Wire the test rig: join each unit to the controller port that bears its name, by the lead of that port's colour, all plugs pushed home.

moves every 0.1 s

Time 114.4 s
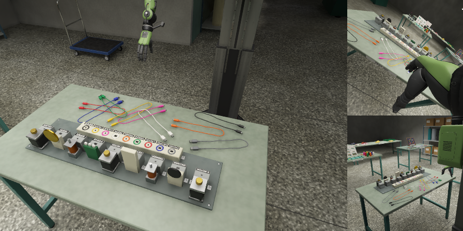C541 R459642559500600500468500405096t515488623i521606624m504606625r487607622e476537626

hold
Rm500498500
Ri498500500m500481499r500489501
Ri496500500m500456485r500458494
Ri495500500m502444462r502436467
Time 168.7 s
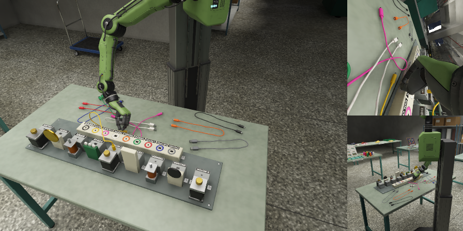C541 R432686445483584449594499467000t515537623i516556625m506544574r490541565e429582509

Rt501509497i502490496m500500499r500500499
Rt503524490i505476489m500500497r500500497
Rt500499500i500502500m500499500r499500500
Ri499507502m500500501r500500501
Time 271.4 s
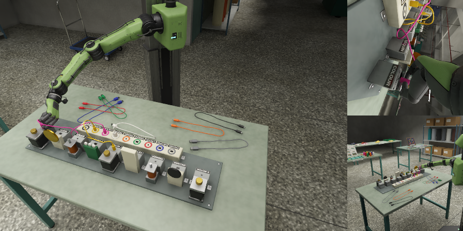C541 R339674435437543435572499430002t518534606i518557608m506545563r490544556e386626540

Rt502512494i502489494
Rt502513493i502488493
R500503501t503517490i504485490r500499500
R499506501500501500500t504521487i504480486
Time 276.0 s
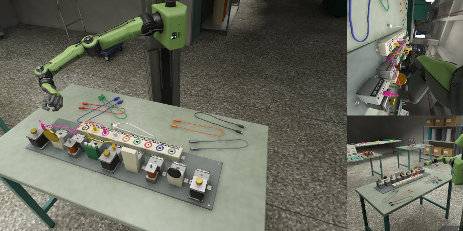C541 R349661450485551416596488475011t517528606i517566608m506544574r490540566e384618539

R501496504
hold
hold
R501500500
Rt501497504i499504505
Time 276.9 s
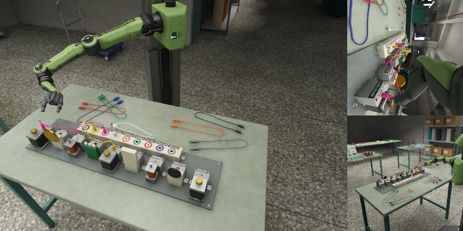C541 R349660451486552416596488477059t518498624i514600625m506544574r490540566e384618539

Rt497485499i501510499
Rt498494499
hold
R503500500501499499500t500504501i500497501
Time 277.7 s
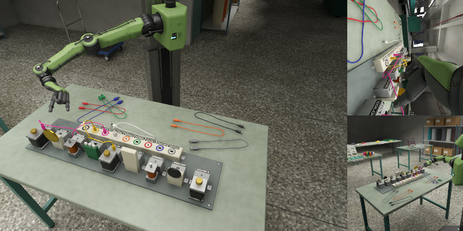C541 R362662454505565424597479489057t516497624i515594627m506544574r490540566e384616539

R549505513520485489500t500505500
R550504513521486490500t500506500i500504498
R552505514522486492500t500507500
R553506513523487494500
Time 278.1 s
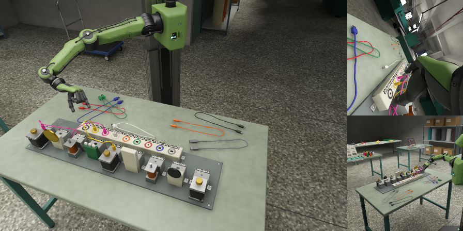C541 R385665461528583452595468500050t516503624i515593627m506544574r490540566e385609536

R555508509523490496500t500506500i500509498
R555511506522492499500t500506500
R553516501518497504500t500506500
R548522495514502509500t500505500
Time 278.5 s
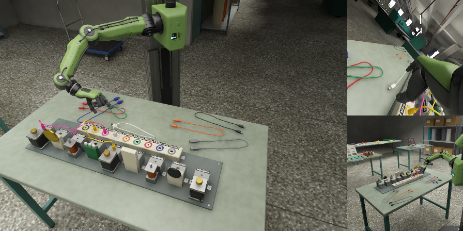C541 R408671463529594481596471498047t516510624i515601625m506544574r490540566e388601530

R539525491509505512500t500505500
R528526488504507513500
R519521488500508511500t500503500
R512516491499506508500t500503500
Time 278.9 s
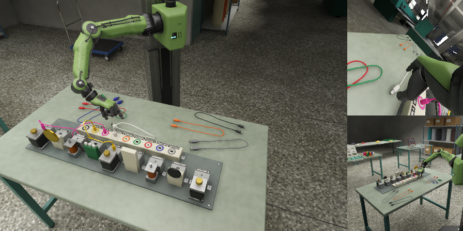C541 R419682459510598485598488487043t516514624i515601625m506544574r490540566e393595524

R506508495499503505500
hold
R500500499t500502500
hold
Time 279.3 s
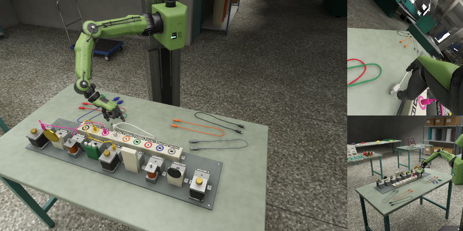C541 R419683458507599485598491485041t516516624i515601625m506544574r490540566e395594523

hold
Rt500501500i500496501
Rt500514498i500482503m500500498r500500498
Rt499501500i499497500m500499500r500500501
Rt499500500i500503498m500500501r500500501
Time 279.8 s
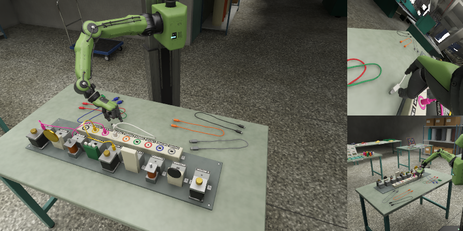C541 R419683458507599485598491485026t515524623i515586628m506544573r490540565e395594523

Rt500498501i500511497m500500501
Rt500500501i500507498
Rt500504500i500502498
Rt500510500i500498498
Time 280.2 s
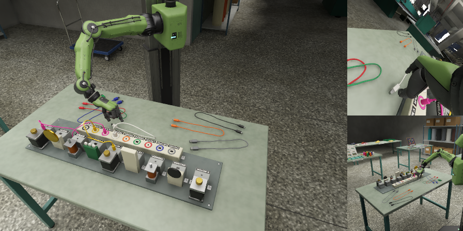C541 R419683458507599485598491485032t515522625i515594627m506544574r490540566e395594523

Rt500510500i500508498
Ri500507499
Rt501509497i500487500m500500498r500500498
Rt500499500i500498500m500499500r500500499
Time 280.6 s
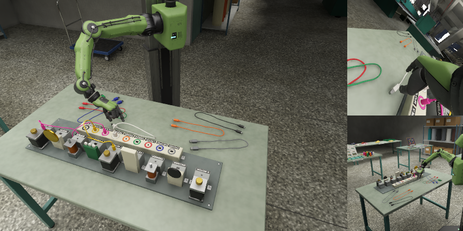C541 R419683458507599485598491485022t515532624i515596626m506544574r490540566e395594523

Rt500501500i500493499m500500501r500499500
Rt499498501i500494499m500500501r500500501
Ri500491499
Ri500489500
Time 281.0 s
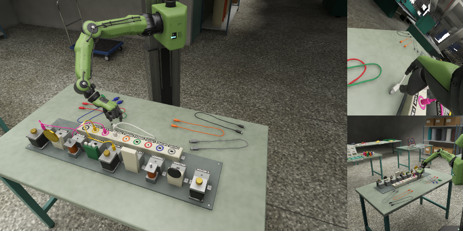C541 R419683458507599485598491485016t515532624i515584625m506543574r490540566e395594523

Ri500488500
Ri500488500
Ri500488500
Ri500488500
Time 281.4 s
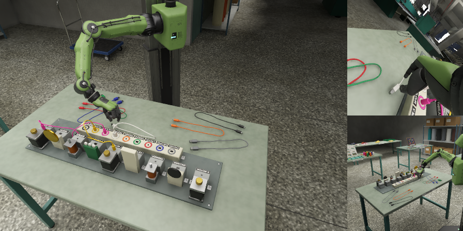C541 R419683458507599485598491485010t515533624i515571625m506543574r490540566e395594523

Rt501507498i501491498m500500499r500500499
Rt503524491i504478492m500500497r500500497
Rt501500500i500497499m499500500r500499500
Rt501509496i501487496m500500499r500500499
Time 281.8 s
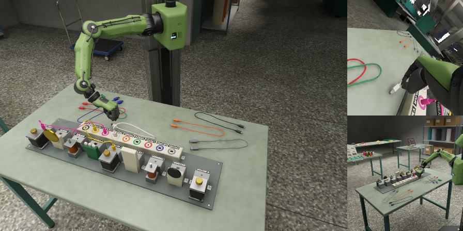C541 R419683458507599485598491485000t516544621i518556622m506543572r490540564e395594523

Rt500501500i500494499m500500497r500500497
Rt499493502i499505502m500500501r500500501
Rt499495502i499506502m501500500r500501500
Rt499492503i499507503m500500502r500500503
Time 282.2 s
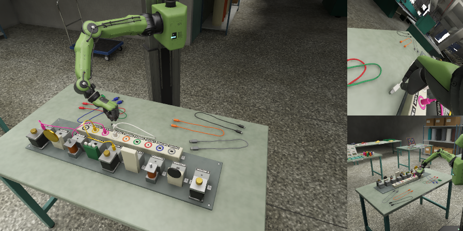C541 R419683458507599485598491485000t515538623i516558624m506543573r490540564e395594523

Rm500500502
hold
Rm500500501
R501501500
R506509499498502502500
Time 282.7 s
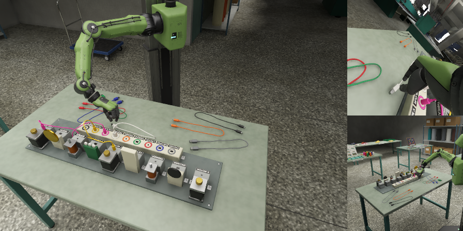C541 R419683458507599485598491485004t515533625i516561626m506543574r490540566e395594523

R511517499496504504500
R509516500496504504500
R504511500497502503500
R501507501497501502500
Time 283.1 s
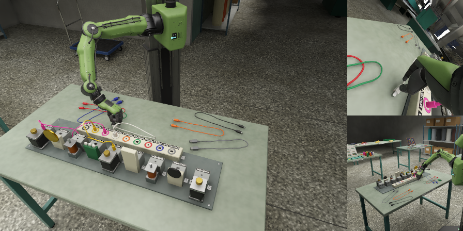C541 R423689458501598479598495481004t515533625i516561626m506543574r490540566e394595523

R500504501498501501500
R502504504501500499500t501499500
R504503507503499498500t502498500
R505503509504498497500
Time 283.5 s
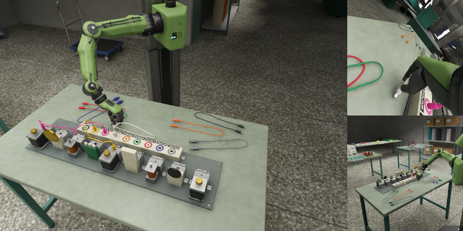C541 R423690459500598479598496481003t512534624i516561626m506543574r490540566e394595523

R505503511504498496500t505498501
R505503511503498496500
R504500509503498496500t504498501
R503491507505497494500
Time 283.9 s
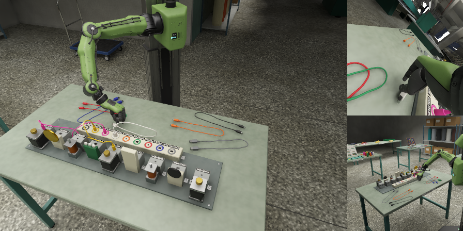C541 R426690463506599484598491484005t517532625i516561626m506543574r490540566e393596524

R503483505506496494500t499500500
R502486504505497496500
hold
hold
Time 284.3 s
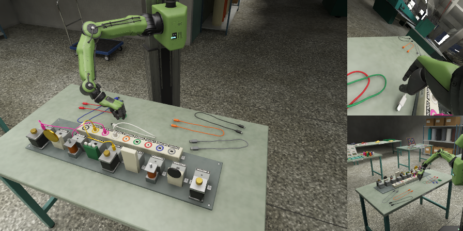C541 R427686465513599491598486487005t516532625i516561626m506543574r490540566e394595524

hold
hold
hold
R494502493496502503500
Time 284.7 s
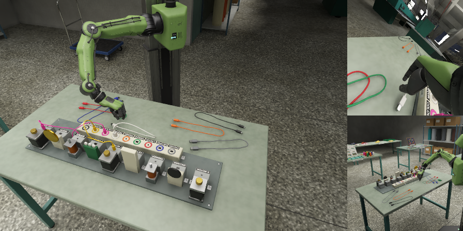C541 R427686464512599490598486487005t516532625i516561626m506543574r490540566e394595524

R488505486494504506500
R490507487494505507500
R495507490495504506500
R498508494496502505500
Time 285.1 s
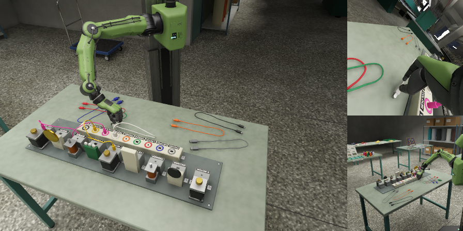C541 R422689459502598482598494481005t516532625i516561626m506543574r490540566e394595523

R500508498497501504500
R501505500498501502500t499500500
hold
R500504502501500499500
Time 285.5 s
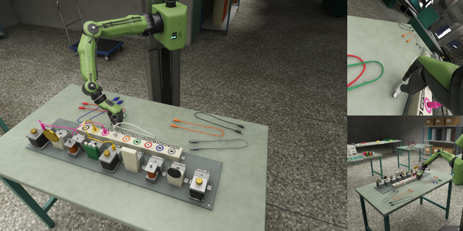C541 R423690459499598479598497481003t513534624i516561626m506543574r490540566e395595523

R501503504502499498500
R501503506502499497500t503497501
R502503507502499497500
R502502507502499497500t506497501
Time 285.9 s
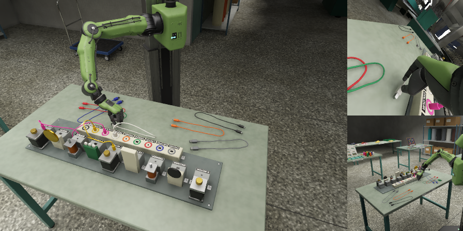C541 R423690460502598481598495482004t510533624i516561626m506543574r490540566e394595523

R502502508502499497500t508497501
R502503507502499497500t509498501
R502503507502499497500t509498501
R501502505
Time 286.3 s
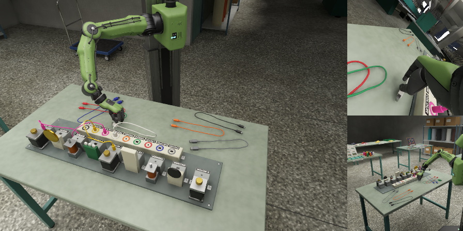C541 R424690462505598483598492483003t518534624i516561626m506543574r490540566e394596524

hold
Rt500497501
Rt499498501
Rt497499500
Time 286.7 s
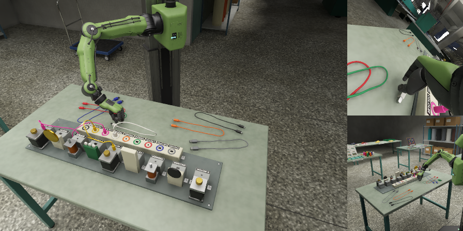C541 R424690463506599484598491483006t519531625i516561626m506543574r490540566e393596524

Rt496501500
Rt496502499
hold
hold
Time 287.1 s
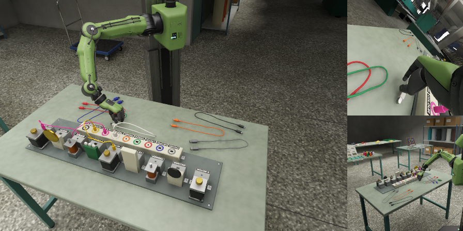C541 R424690463506599484598491483005t515533624i516561626m506543574r490540566e393596524

R498499500
R485495501501499498500
R472490502502498496500
R475490494500500500500
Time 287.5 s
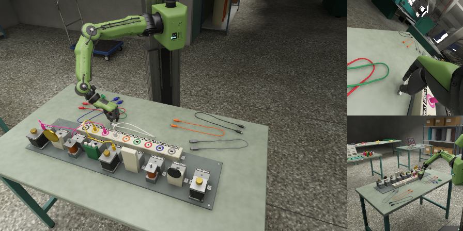C541 R416688463510598486598488485005t515533624i516561626m506543574r490540566e392598525

R485494485497503505500
R493501483495505508500
R496508486494505508500
R498512492495505507500
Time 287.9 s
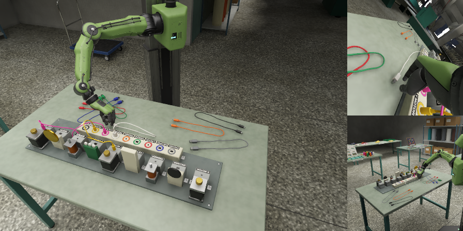C541 R413689456498598478598497479005t515533624i516561626m506543574r490540566e393596524

R499512498497504506500
R501509501498502504500
R502506502
R502503503500500499500
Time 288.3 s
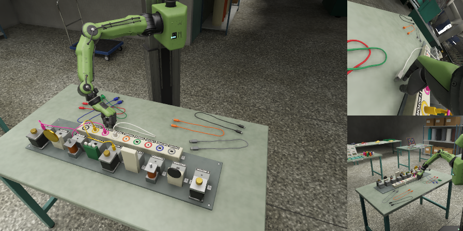C541 R413692456493597476597501476005t515533624i516561626m506543574r490540566e393596524

R501501503501499498500
R501499503501498498500
R502498503501498498500
R502497503501499498500
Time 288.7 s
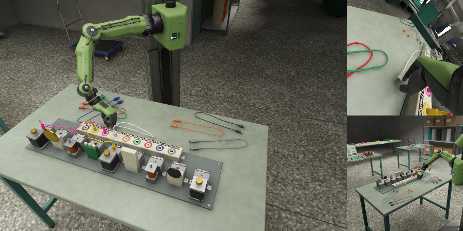C541 R414692458497597477598498478005t515533624i516561626m506543574r490540566e393597524

R501497504501499498500
R501496504502499497500
R501496504502498497500
R502498504502498497500
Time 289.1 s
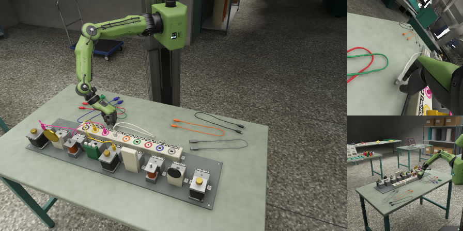C541 R414691459501598480598495480005t515533624i516561626m506543574r490540566e392597525

R502498505502498497500
R502498505502498497500
R502499505502499498500
R502500505501499499500
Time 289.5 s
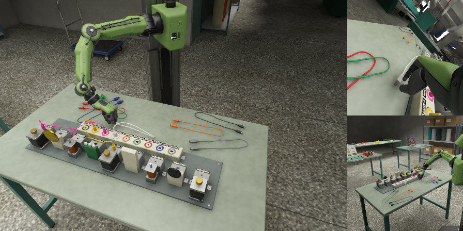C541 R415690462505598483598492482005t515533624i516561626m506543574r490540566e392598525

R502500504501499499500
hold
hold
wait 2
R500496499500499499500t500496500i499504500
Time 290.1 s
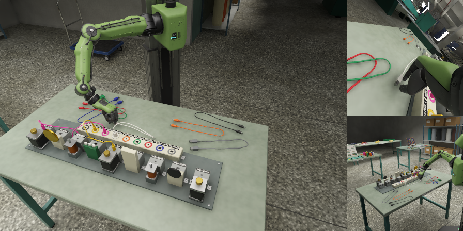C541 R416690462506598483598491483005t515533624i516561626m506543574r490540566e392598526

R499492498500499498500t500488500i499512500
R499491499501499498500t500480500i499520500
R499493500501499498500t500474500i500525500
R498496501
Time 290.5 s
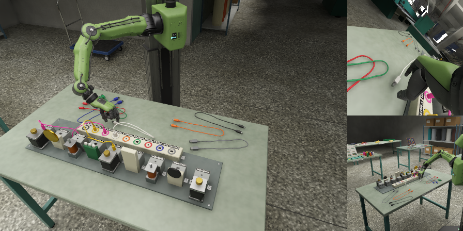C541 R415687462509598484598488485038t515510625i515584626m506543574r490540566e392598526

R497500502
R496501503501499500500
R495501503
R496501503
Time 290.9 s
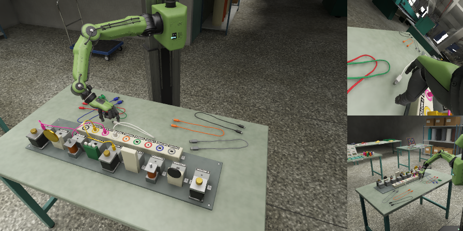C541 R413687463510598485598488485049t515503624i515590626m506543574r490540566e392598526

R496501503500500499500
R495500503
R495500502
R496501503
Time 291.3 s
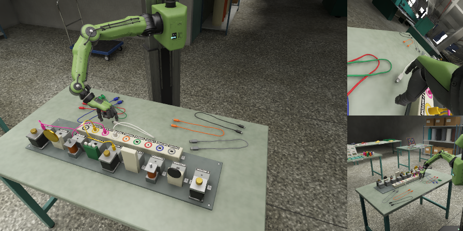C541 R411688464511598485598487485049t515503624i515590626m506543574r490540566e391599527

R496501503
R496501503500499500500
R495501503
R495501502501500499500
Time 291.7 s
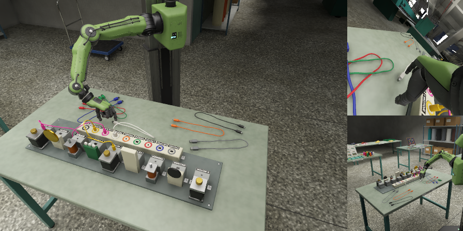C541 R409688465511598486598487486049t515503624i515590626m506543574r490540566e390600527

R496501502
R498500501
hold
hold
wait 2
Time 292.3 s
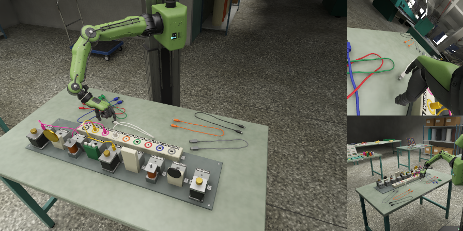C541 R408688466512598486598486486049t515503624i515590626m506543574r490540566e390601528

R502502501502499503500
R504504501503499505500
R504506501
R502506501499501502500
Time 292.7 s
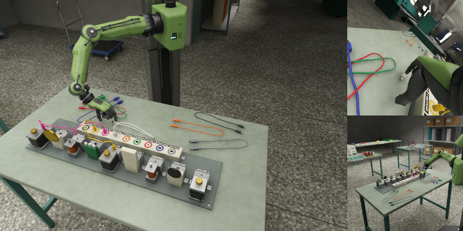C541 R409690466507599489599491486049t515503624i515590626m506543574r490540566e392599526

R500504501
R500502501
R501502501500500500500
R501502502501500500500
